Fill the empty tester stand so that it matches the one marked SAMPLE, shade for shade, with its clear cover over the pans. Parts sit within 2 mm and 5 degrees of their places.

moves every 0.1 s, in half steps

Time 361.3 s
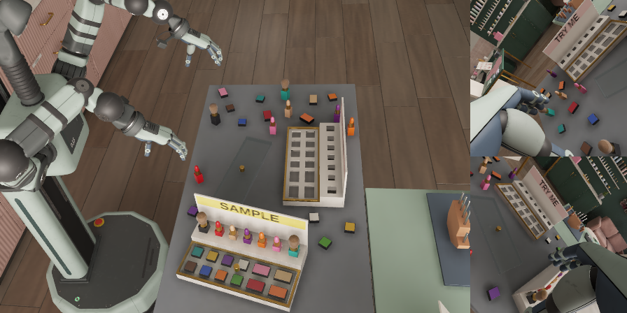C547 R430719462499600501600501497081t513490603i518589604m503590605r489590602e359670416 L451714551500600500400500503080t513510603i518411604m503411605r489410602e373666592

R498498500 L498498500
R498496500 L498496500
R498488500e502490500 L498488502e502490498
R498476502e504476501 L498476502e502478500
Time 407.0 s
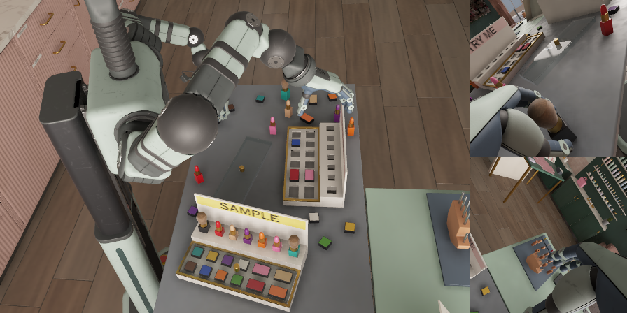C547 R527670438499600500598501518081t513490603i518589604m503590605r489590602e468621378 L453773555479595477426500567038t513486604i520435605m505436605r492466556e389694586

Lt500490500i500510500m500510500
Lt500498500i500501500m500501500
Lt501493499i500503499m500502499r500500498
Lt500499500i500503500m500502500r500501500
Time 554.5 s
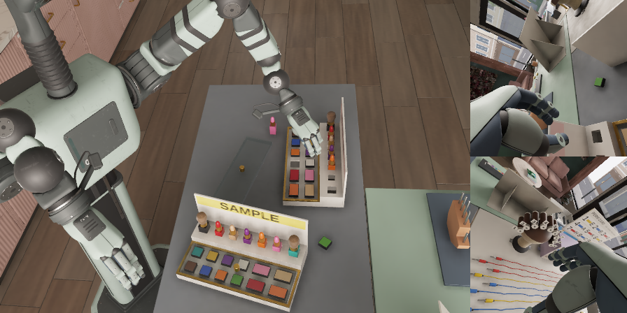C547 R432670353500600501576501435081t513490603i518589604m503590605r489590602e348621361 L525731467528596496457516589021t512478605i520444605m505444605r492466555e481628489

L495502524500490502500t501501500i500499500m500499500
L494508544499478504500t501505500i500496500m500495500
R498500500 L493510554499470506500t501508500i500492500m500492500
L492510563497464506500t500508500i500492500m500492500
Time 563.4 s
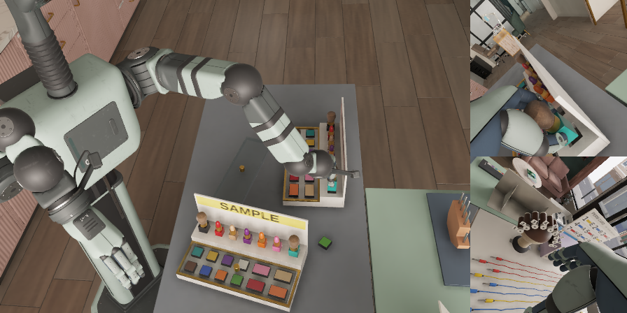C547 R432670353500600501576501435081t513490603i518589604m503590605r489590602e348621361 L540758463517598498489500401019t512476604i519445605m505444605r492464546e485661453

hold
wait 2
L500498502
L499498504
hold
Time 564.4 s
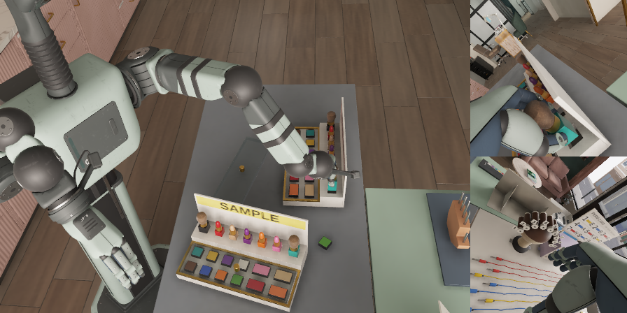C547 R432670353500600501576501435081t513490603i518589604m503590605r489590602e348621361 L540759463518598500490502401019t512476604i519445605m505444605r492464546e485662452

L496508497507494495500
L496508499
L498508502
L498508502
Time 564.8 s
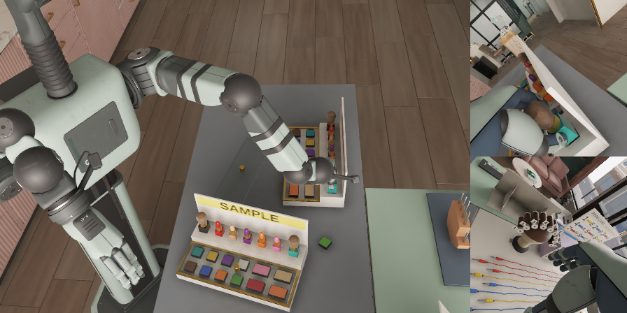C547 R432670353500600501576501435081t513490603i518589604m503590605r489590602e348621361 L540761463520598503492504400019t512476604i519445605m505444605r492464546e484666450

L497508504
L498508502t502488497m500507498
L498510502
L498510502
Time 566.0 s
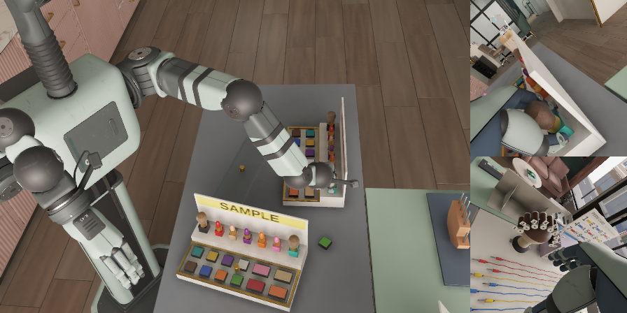C547 R432670353500600501576501435081t513490603i518589604m503590605r489590602e348621361 L540765463520598503492504400019t512477604i520445605m505445605r492464546e484670450

Lt500501500i500499500m500499500
hold
Li500499500m500499500
Lt500500499i500499500m500499500
Lt500503500i500497500m500497500
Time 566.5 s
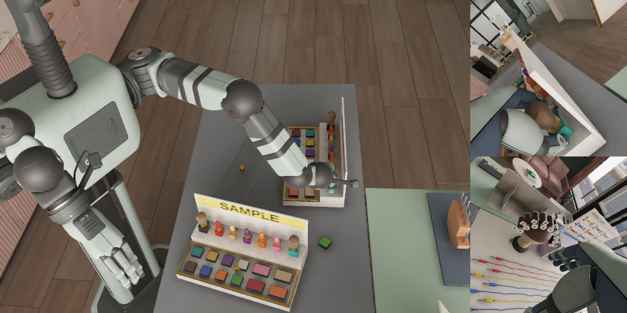C547 R432670353500600501576501435081t513490603i518589604m503590605r489590602e348621361 L540765463520598503492504400023t512479604i520443605m505443605r492464546e484670450

Lt500506500i500494500m500494500r500501503
Lr500501504
Lr500500506
Lr500501505
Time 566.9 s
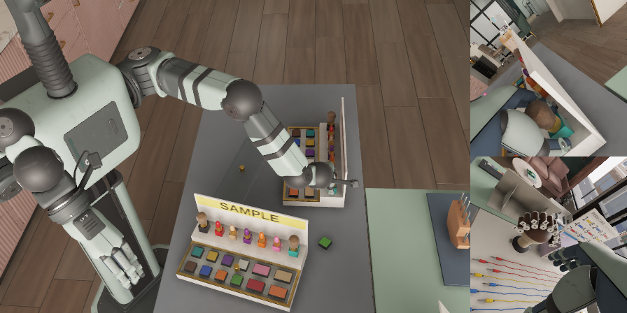C547 R432670353500600501576501435081t513490603i518589604m503590605r489590602e348621361 L540765463520598503492504400034t512484604i520438605m505437605r492465550e484670450

Lr500501504
Lr500501503
L498492502
L498484502
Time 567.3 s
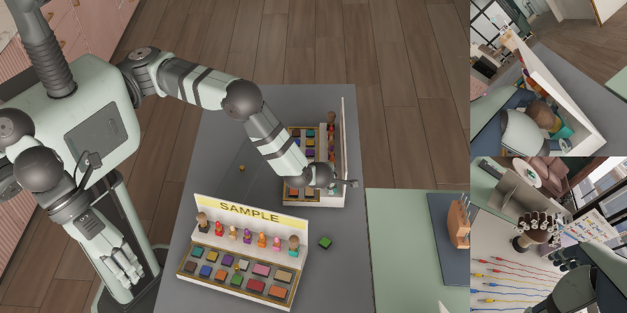C547 R432670353500600501576501435081t513490603i518589604m503590605r489590602e348621361 L540765463520598503492504400035t512485604i520437605m505437605r492466555e484669450

L498470502500504498500
L498454502500508498500
L498438502500512498500
L497424504498514498500
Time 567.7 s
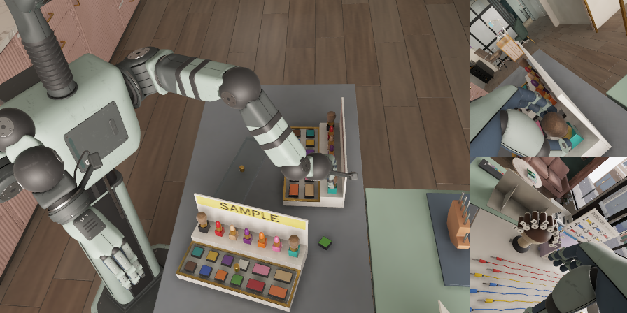C547 R432670353500600501576501435081t513490603i518589604m503590605r489590602e348621361 L540755462521598501486504401035t512485604i520437605m505437605r492466555e483660451

L494412511499516496500
L493408523499518496500
L486418549499520496500
L476436572499520496500
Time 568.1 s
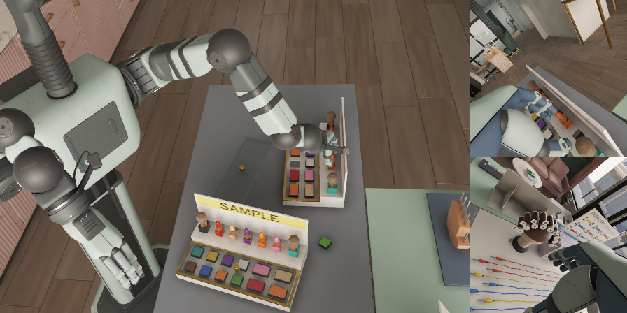C547 R432670353500600501576501435081t513490603i518589604m503590605r489590602e348621361 L539736468524597497473504404035t512485604i520437605m505437605r492466555e479639459

L468456587498520498500
L463472594498520498500
L461484594496518497500
L457490595497518496500
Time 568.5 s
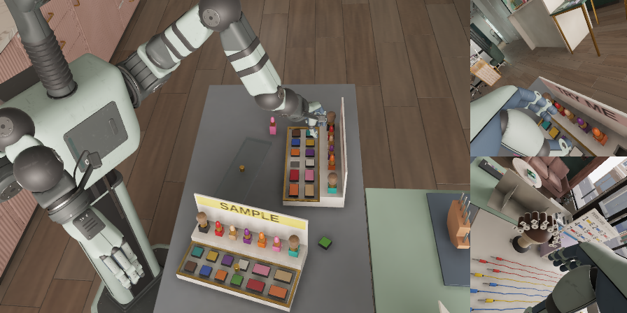C547 R432670353500600501576501435081t513490603i518589604m503590605r489590602e348621361 L532729487526596491458503409035t512485604i520437605m505437605r492466555e476625476

L455494595499520496500
L451498594498520498500
L450504592496520497500
L448510590496520497500e480490592
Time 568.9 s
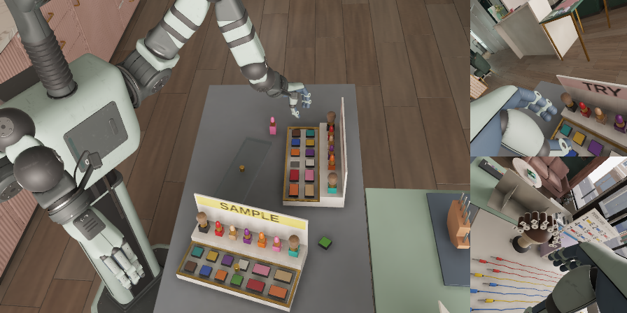C547 R432670353500600501576501435081t513490603i518589604m503590605r489590602e348621361 L522729508526595485445502417035t512485604i520437605m505437605r492466555e473620497

L446516590496520497500e478496576
L444520585496520497500e480504574
L445528580496520497500e487518583
L443538577497520496500e498540591
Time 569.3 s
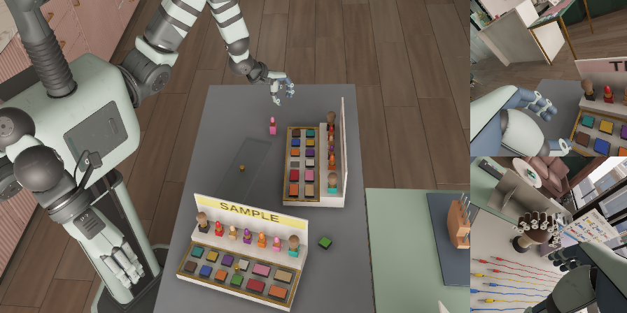C547 R432670353500600501576501435081t513490603i518589604m503590605r489590602e348621361 L510735526525594478433500426035t512485604i520437605m505437605r492466555e469621515

L451554566497520496500e517566585
L461566551498520498500e533590571
L473572533498518498500e539598556
L486568514496514497500e535592539
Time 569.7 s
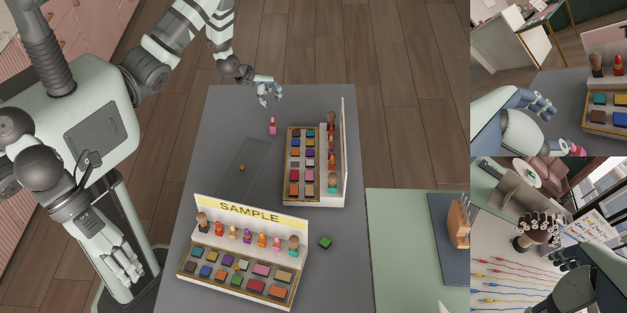C547 R432670353500600501576501435081t513490603i518589604m503590605r489590602e348621361 L502749537523593473423500436035t512485604i520437605m505437605r492466555e475639531

L494554503498510498500e525572523
L496538499498508498500e517552512
L496518499
hold
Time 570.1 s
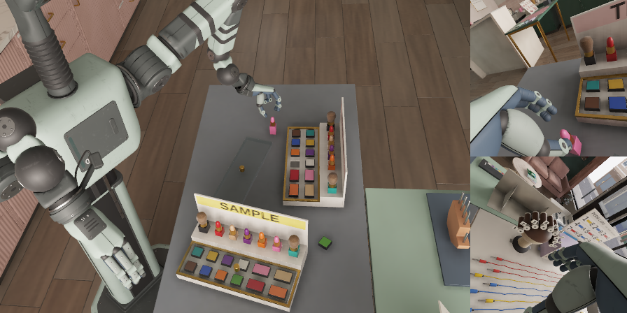C547 R433670353500600501576501435081t513490603i518589604m503590605r489590602e348621361 L501758538522593470419500441035t512485604i520437605m505437605r492466555e479651535

L498498500
hold
L498500500t500498500i500501500m500502500
L498510500t500495500i500504500m500504500
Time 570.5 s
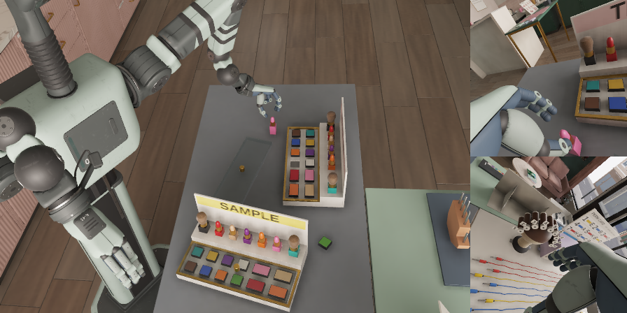C547 R432670353500600501576501435081t513490603i518589604m503590605r489590602e348621361 L501759538522593470419500441033t512484604i520438605m505438605r492466555e479651535

L498522500i500502500m500502500
L498530500500502500500t500499500m500501500
L498532500
L496530501t501495499i500503500m500503499
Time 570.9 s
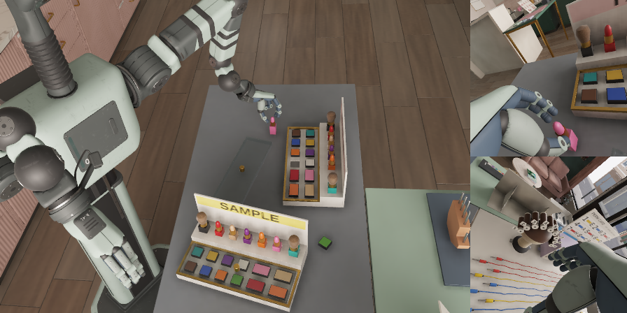C547 R432670353500600501576501435081t513490603i518589604m503590605r489590602e348621361 L501766538522593470419500441029t512482604i520440605m505440605r492466555e479657538

L498526500t500499500i500501500m500502500
L498518500t500498500i500501500
L496510499t500494499i500503499m500504499r500500499
L498504500t500501500i500501500m500499500r500500501
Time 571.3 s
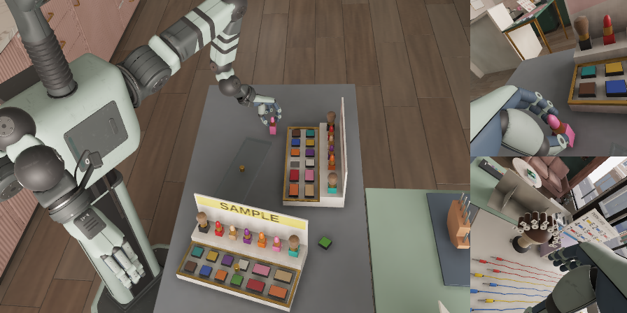C547 R432670353500600501576501435081t513490603i518589604m503590605r489590602e348621361 L501769538522593470419500441021t513477604i520442605m505443605r492466555e478661540

Lm500499500
Li500499501r500500501
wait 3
L496498499
L496498497
hold
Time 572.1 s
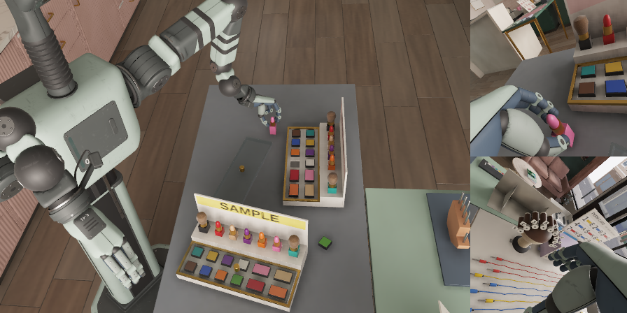C547 R432670353500600501576501435081t513490603i518589604m503590605r489590602e348621361 L501770538522593470419500441026t512480604i520442606m505441605r492466556e478661540

L496498499
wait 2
Lt500497500i500505499m500503500
Lt500494500i500506499m500507500
Lt500491500i500506500m500505500
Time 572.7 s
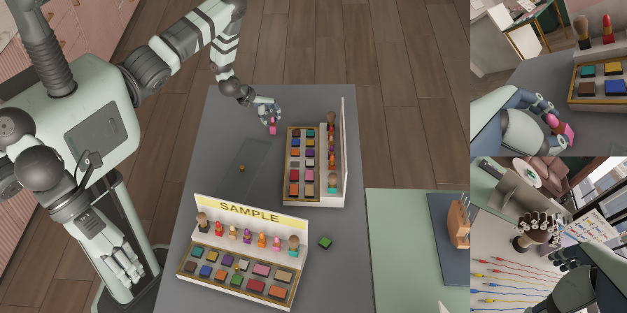C547 R432670353500600501576501435081t513490603i518589604m503590605r489590602e348621361 L501770538522593470419500441020t513478604i520445605m505444605r492466556e478661540

Lt500496500i500504500m500505500
Lt500497500i500504500m500505500
Lt500497500
Lt500497499i500501499m500500499r500500499
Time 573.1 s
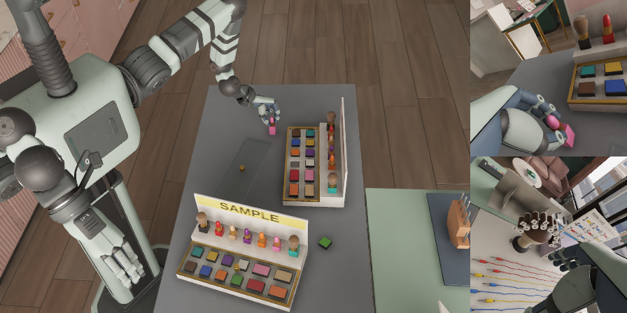C547 R432670353500600501576501435081t513490603i518589604m503590605r489590602e348621361 L501770538522593470419500441012t512474604i520449605m505449606r492466556e478661540

Lt501492497i499502499m500501498r500500498
Lt501489497i499504499m500503498r500500497
hold
L498490500t501492498i499506499r500500498
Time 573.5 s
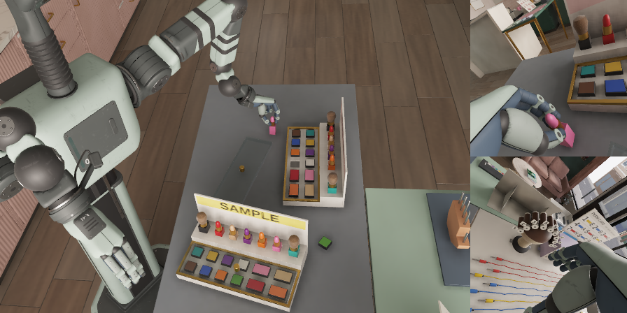C547 R432670353500600501576501435081t513490603i518589604m503590605r489590602e348621361 L501770538522593470419500441010t513471604i520449605m506448605r492466553e478661540

L498478498t501491497i499507498m499506498r500500498
L499464494r500500498
L501450490502498500500t500494499i500505499m500504499r500500498
L508438485t500494498r500500498
